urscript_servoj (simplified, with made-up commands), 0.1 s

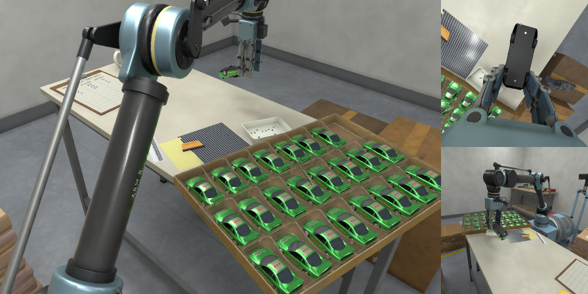R joints -22 43 90 0 89 -81, 1083 325 164, 1 0 -100, 98 22 1, 49. Camera 189 -369 643, 60 55 -58, 68 -73 1
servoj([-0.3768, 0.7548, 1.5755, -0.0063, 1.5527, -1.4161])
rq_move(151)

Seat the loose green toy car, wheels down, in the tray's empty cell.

servoj([-0.4007, 0.7561, 1.6205, -0.0058, 1.5535, -1.4708])
rq_move(169)
